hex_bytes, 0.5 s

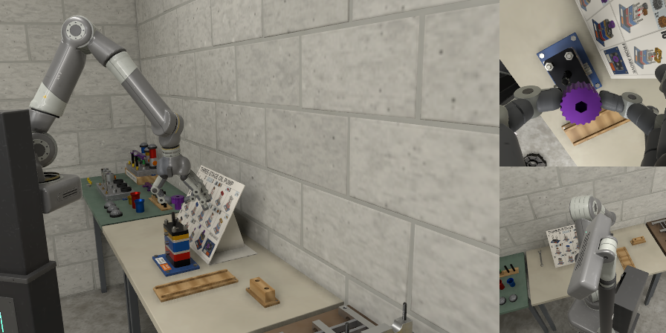R -256 425 1461, 4 98 17, 100 -3 -6, 37, tips 0 -33 158, 30 94 176, 0 27 160, -30 94 176. Base. Camera 645, -1 21 98, 100 3 0

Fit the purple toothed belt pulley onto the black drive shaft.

8057E97F98177F17E4DB5800800800800800800800800800800800800800800800
